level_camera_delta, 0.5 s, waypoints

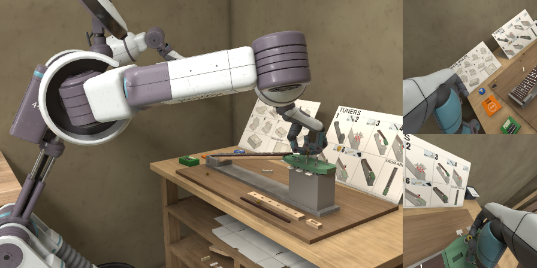R 334 390 1309, -1 100 2, 95 1 -31, 0, tips 21 44 131, 27 71 135, 9 55 83. L -84 214 1880, 1 100 0, -94 1 -35, 42, tips 22 -16 147, 21 -101 148, 9 -55 93. Base. Camera 566, -1 23 97, 100 4 0

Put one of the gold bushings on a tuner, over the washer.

R499508501497528500500t501499500i500501500m500500500 L502502501500500500500t499499500i500500500m500500499 B500500500
